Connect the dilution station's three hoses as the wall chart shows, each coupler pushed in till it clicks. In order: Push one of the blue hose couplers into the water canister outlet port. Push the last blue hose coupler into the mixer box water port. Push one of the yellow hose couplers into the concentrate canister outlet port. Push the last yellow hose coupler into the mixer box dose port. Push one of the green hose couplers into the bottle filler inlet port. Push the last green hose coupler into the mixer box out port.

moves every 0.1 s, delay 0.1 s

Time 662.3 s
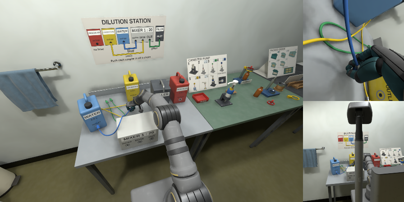C541 R466655408500597523402495520000t513537602i520544604m505544603e518583327

R499443464495518487500
R501444455494519486500t500502501m500497501e478455446
R503446449494519486500t500501499i500497499m500499499
R504450444493517486500t501510496i499494497m499495497
R506455440493515486500t502518492i497491496m499491495
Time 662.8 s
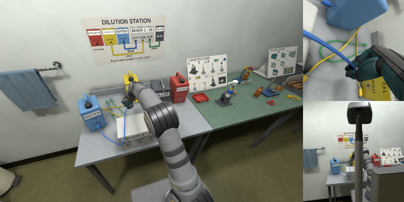C541 R467634393521597514410514541000t512534604i520542605m505543605e510566310

R507461437492512486500t503519492i497491496m499491495
R508470433492507486500i497490496
R509478430492503486500m499492496
R510486428492499486500
R510493426492495486500i495492496
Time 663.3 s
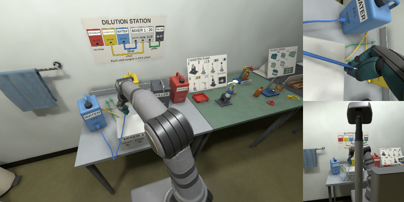C541 R469621367539592501420533549000t513540602i522540605m504540603e512555291

R510499425492490486500
R510503426493486486500
R509508430494482485500t502513494
R507513437495479485500
R505521447495478486500
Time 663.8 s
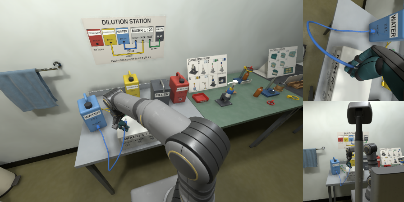C541 R473621338555584501421551533000t513541602i521540605m503538603e523550280

R502527457496477486500
R500534468497477487500
R498540476498476487500
R497545484498476488500
R496547489499476489500
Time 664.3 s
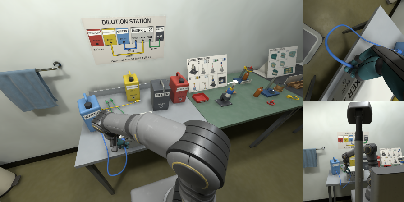C541 R474633324567573518426567507000t513541602i521540605m503538603e523550277

R495547494500478490500
R495546496501479490500
R495539498501482492500
R497532499501485494500
R498520500
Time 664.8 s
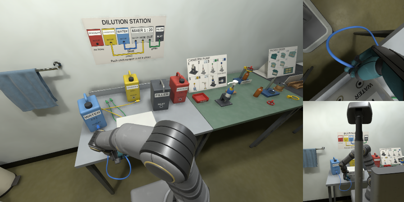C541 R472650322568563537437576487000t513541602i521540604m503538603e511553280

R500511500500495498500
hold
hold
hold
hold
R488489498500500503500
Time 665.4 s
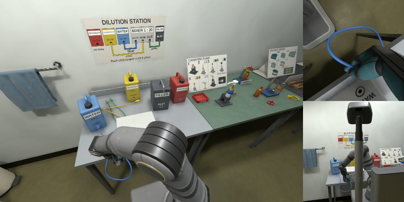C541 R471654322567561542440578483000t513541602i521540604m503538603e507554281

R474478496499501506500
R460466497499502510500
R452459502498503512500
R452454513498503514500
R456454525498503516500e498502503
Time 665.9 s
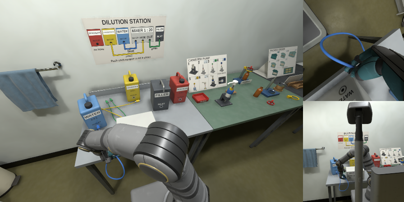C541 R459644322562568540432571484000t513541602i521540604m503538603e508554281

R468458541498503518500
R479463554499503518500
R488469565499504517500
R494475571499503515500
R498479573500503514500
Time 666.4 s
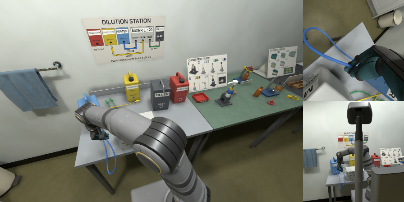C541 R447629339546581535417554486000t513541602i521540604m503538603e508555284

R500483574500503514500
R503486574500503514500
R505488575500503514500
R507491575500503514500
R508493575501503514500
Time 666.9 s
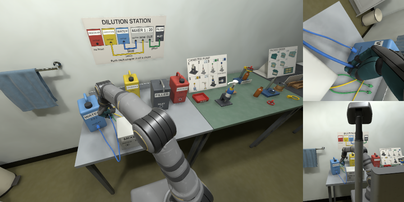C541 R446623368532589532408537489000t513541602i521540605m503538603e505561297

R512495574501503516500
R515500572501503518500
R520512566500504519500
R523527558500504520500
R524543548500503518500
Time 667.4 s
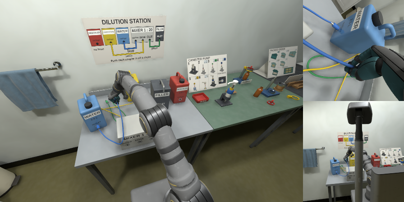C541 R451624395513594531402516494000t513541602i521540604m503538603e506573315

R524554540500503516500
R523560533500503513500
R522562528500503511500
R518557521500502509500
R514550514500501507500e508526515
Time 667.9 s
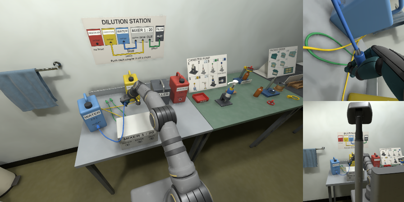C541 R459646410496595531400497498000t513544601i521538604m503538603e514584327

R508539507e504520510
R504530503i497494497
R502519501
hold
R501504500t502506497i497496498m501498499
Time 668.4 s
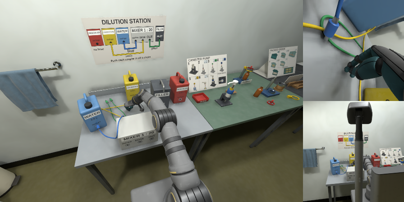C541 R461659412492595531400492498000t513544601i521538604m503537602e516593331

Rt501498501i498499500m502501501
Rt499493502i499501501m502504502
hold
R500497500i500499500
R499485497498501500500t498489502i502504501m500508502
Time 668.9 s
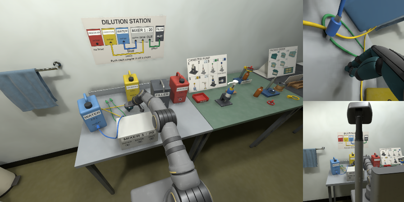C541 R461660413492595531400492498000t514543601i521541605m505538603e516593331

R498471493495501499500t497480502i502514502m500517503
R497459483492501499500t497474502i502518502m500521503
R496452474489501498500i500516501
R496450465486501498500i499511499m500510500
R496450459485501498500t500496501i498504499m500505500
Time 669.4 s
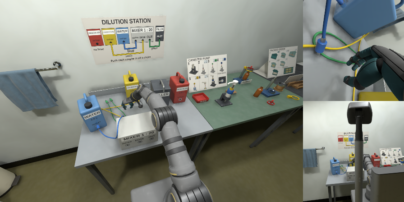C541 R460648407493597523400493500027t511519603i523559607m505558606e516587328

R497452456484501498500t501499501
R497454453483500497500i499500499
R497455453483500497500
R497456453483500497500
R496458455484500498500t501500501i499500500
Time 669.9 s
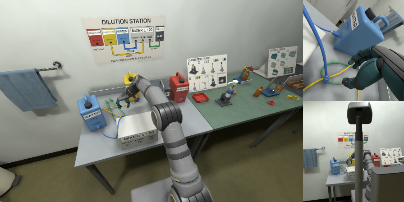C541 R459629389496600502400496502032t512517604i521561606m505561606e516573320

R497462459485500498500
R497468466488500499500
R498474473490500499500
R499483482
hold
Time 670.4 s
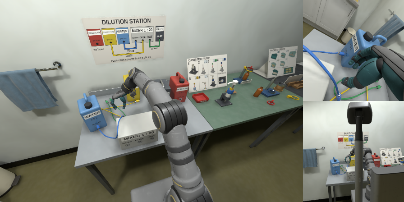C541 R457616374498599485400499503032t512517605i520561606m505561606e516566313

hold
hold
hold
hold
B502497500
B510488500
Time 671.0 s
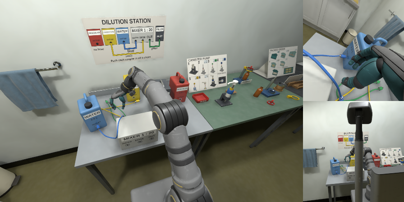C541 R457615372499598483400499503032t512517605i520561606m505561606e517565312

B520476500
R503501504499500500500 B528466500
B533460500
B535458500
B532461500
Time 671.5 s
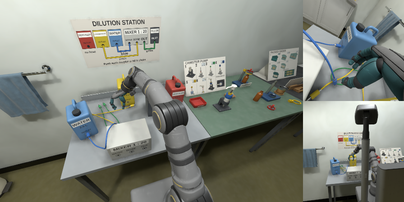C542 R454618371499598482400499503032t512517605i520561606m505561606e512569308

B526468500
B517479500
hold
hold
R498500497500500500500 B500500500
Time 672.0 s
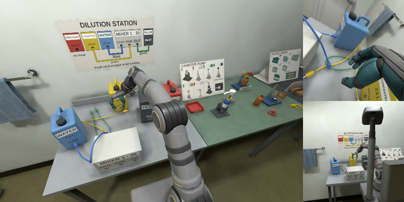C541 R455614367499598482400499502032t512517605i520561606m505561606e514565306

R493509495495500499500
R487519492490500499500
R479530487485500498500
R475537486482500498500
R473543486479501498500
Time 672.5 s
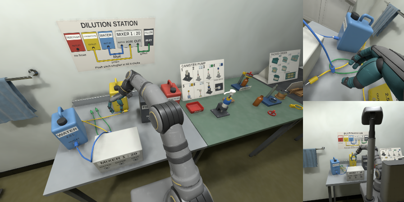C541 R451620364501596472400501502032t512517605i520561606m505561606e513567310

R473544486478501498500
R475543486479501498500
R478539487481501498500
R481533489484501498500
R485526491487501498500
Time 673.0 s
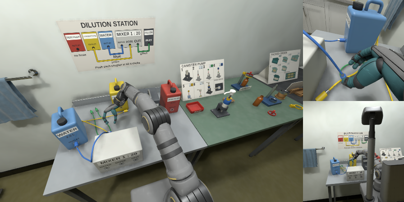C541 R441636358503584446400505503032t512517605i520561606m505561606e506582318

R491517494491500499500
hold
hold
hold
hold
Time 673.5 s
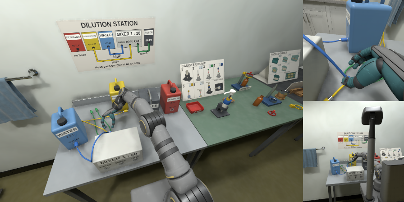C541 R438642356504578438400507502032t512517605i520561606m505561606e503591321

R500508501
R500516502
R500523502500501501500
R500525501
R501524500
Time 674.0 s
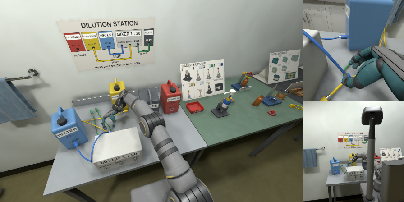C541 R438647356503578438400506503032t512517605i520561606m505561606e503593322

R501520499
R501516498
R501513499
R501508499
hold
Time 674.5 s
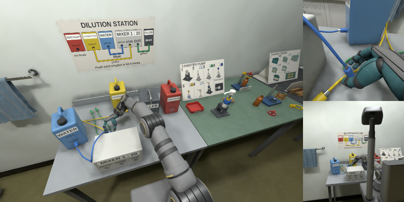C541 R438654356503578438400506503032t512517605i520561606m505561606e503595323

hold
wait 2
R500500499t500506500i500494500m500494500
R499501499
Rt500506500i500494500m500494500
R500500499t500505500i500493500m501494500
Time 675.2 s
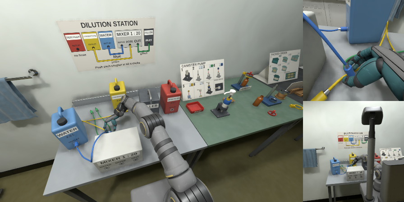C541 R438655356503579438400506503024t512521605i520557606m505557606e503596323

Rt500505500i500494500m501494500
Rt500505500i500493500m500494500
Rt500502499i500497499m500498499
Rt501510497i499495498m499496498
Rt502518494i498492497m499493496
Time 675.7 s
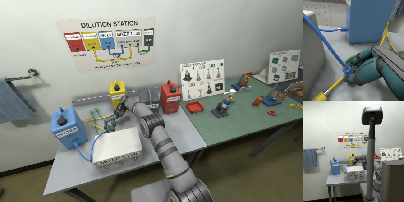C541 R438655355503579438400506503015t512524605i520551606m506551606e503596323

Rt503522491i498490496m499491495
Rt502521492
Ri498489496m500490496
R501497500
R501494500
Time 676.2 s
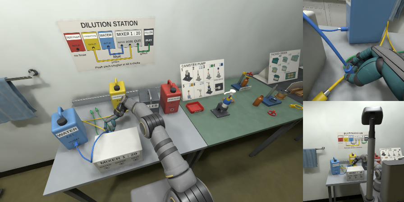C541 R438655355503579438400506503012t513526604i520551606m505551605e503595323

R501491500
R501489500
R500491500
R500494500
hold
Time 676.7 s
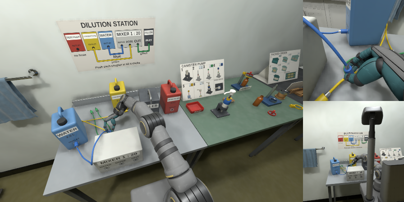C541 R438652355503579438400506503012t513526604i519551606m505551605e503594322

R501498500
hold
hold
R500494499506499499500
R499488498512498498500
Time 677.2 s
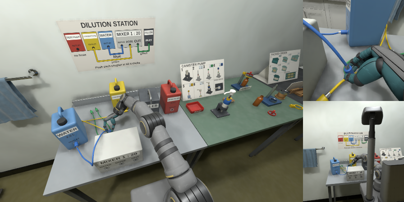C541 R438652355503579438400506503012t513526604i519551606m505551605e503594322

R497481497518497497500
R497478496522496497500
R496476496524496497500
R495476495525496497500
R495476495525496497500
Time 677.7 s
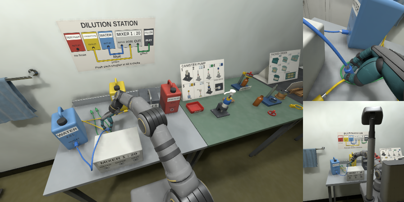C541 R436645355508592461400509501012t513526604i519551606m505551605e503581316

R495477494526495497500
R494478493526495497500
R494478492526495497500
R493476489525495498500
R492475486525495499500
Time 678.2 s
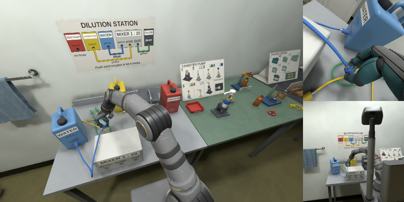C541 R434637353513599495401513499012t513526604i519551606m505551605e503567304

R492474482525495500500
R491475478525495500500
R491476474525494500500
R491477470525494500500
R491479466525494500500t501520493
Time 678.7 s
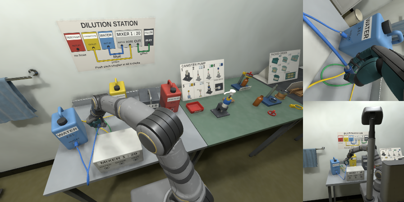C541 R430627347513595530401515496012t513526604i519551606m505551605e507557289

R491482462524494499500
R489489454518494493500
R488497446511494486500
R488506440506495480500
R490513437503496477500e478507483
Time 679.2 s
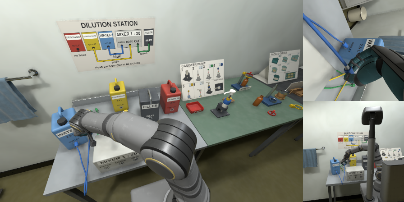C541 R426622330517583554403525493012t512526604i519550606m505551605e510552277

R494520436502496475500e474509483
R499524437502496474500
R505528438502496474500
R511532440502496474500
R517534443502496475500
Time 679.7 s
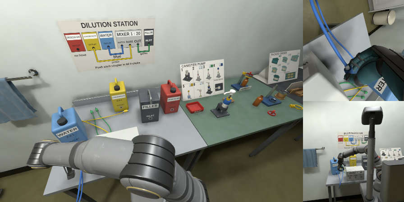C541 R425631305540571558418556489012t512526604i519550606m505551605e501555270

R523535447502496475500
R530536456503496475500
R536536466503496475500
R540535481504497476500
R542533493504497477500
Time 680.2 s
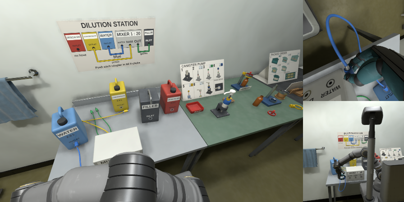C541 R436644287558552563442580488012t512526604i519550606m505551605e493561264

R539528502503498481500
R533522506502498485500
R522514506501499490500
hold
R505503502
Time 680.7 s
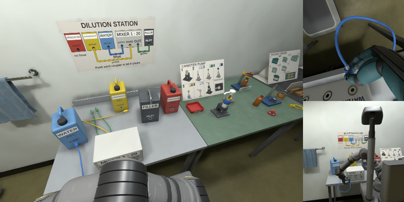C541 R449653287566535567462592490012t512526604i519550606m505551605e489564263

hold
hold
hold
hold
hold
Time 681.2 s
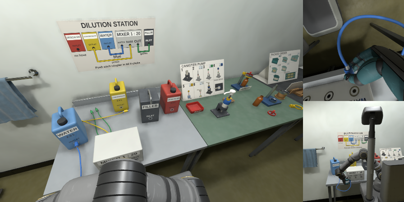C541 R450654287566534567463592490012t512526604i519550606m505551605e488564263

hold
R501497506500499500500
R501495510
R502494514501498500500
R501494515
R501496514
R500497513
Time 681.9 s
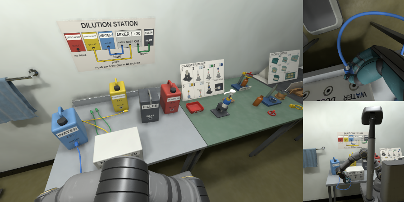C541 R450652291565534568463592490012t512526604i519550606m505551605e489563264

R499498511
R499499509
R499499507
R499500506
R499500505
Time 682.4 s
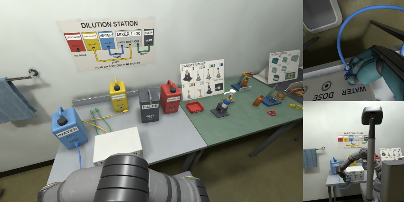C541 R450652295565534568463592490012t512526604i519550606m505551605e489563265

hold
hold
hold
R501498504497500508500
R501497506495500515500
R501496508494500521500
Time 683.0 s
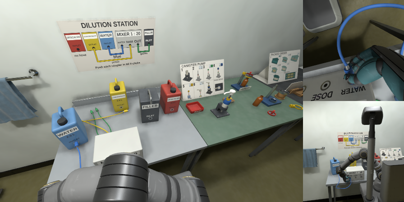C541 R449652296564535568462592489012t513526604i519550606m505551605e489563266

R501496509493500524500
R501496508493500525500t499520493i499489496m499491496
R502496506493500525500
R502496506493500525500
R502497506493500525500
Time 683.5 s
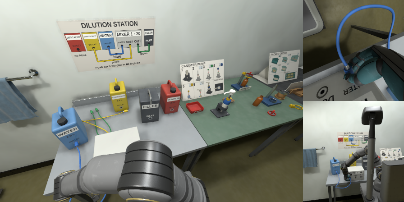C541 R445653299550558564436575482012t513526604i520550606m505551605e498557270

R503497506493500525500
R503497506493500525500
R503497506493500525500
R503497506493500525500
R503497506493500525500
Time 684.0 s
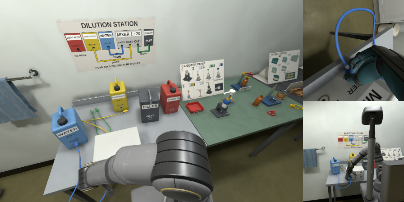C541 R445653300527577558416548476012t513526604i521550606m505551605e512552271

R503498505493500524500
R503499504494500518500
R502499502
hold
hold
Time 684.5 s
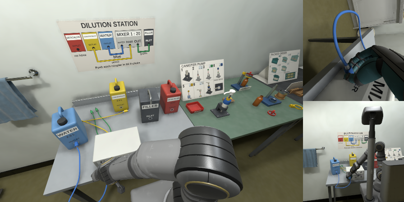C541 R445653300505585552406521474012t513526604i521550606m505551605e520550271

R501500501499500501500
hold
hold
hold
R500500503502500495500
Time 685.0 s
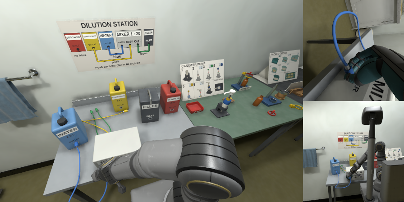C541 R449651298504586551406519474012t512526604i521550606m505551605e524548269

R499500503503501490500
R499501503504501485500
R498502503504501481500
R498503503504501478500
R498503503505501476500
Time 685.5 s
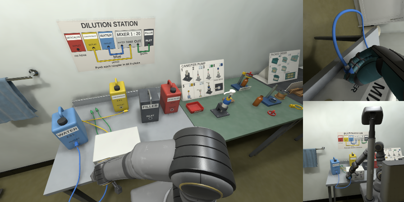C541 R445653301515583554409532476012t513527604i521550606m505551605e517550271

R498503503505501475500e466510496
R499503503506500474500
R499503503506500474500
R499503503506500475500
R499504503506500475500
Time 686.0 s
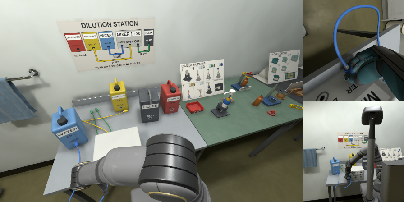C541 R445653301541569560424562480012t512526604i521550606m505551605e504554270

R499504503506500475500
R500504503506500476500
R501503503504500483500
hold
R502501503
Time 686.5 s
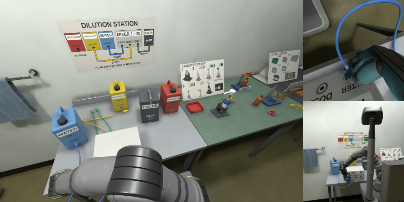C541 R445654301559548564447584486012t513526605i521550605m505550605e491561269

hold
hold
R502500503500500499500m500493497
R502500502
R501500500
R502500499
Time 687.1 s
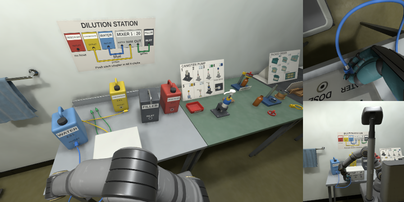C541 R448652299561546565450586486012t513526605i521550605m505550605e493560267

R502500499
R502500499
hold
hold
Rt500511497i499494498m500496499
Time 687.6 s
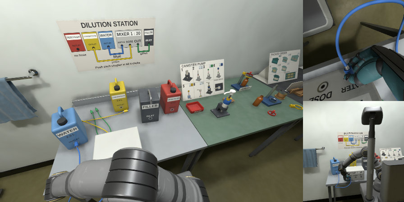C541 R448652299561545565451586486012t512526605i520550605m505550605e493560266

Rt501500500i500500501m500499500
Rt500499500i500501500m500501500
Rt500499500i500502500m500502500
Rt500499499i500502499m500502499
Rt500498500i500503500m500503500
Rt501492500i500509500m500508500
Rt501494500
hold
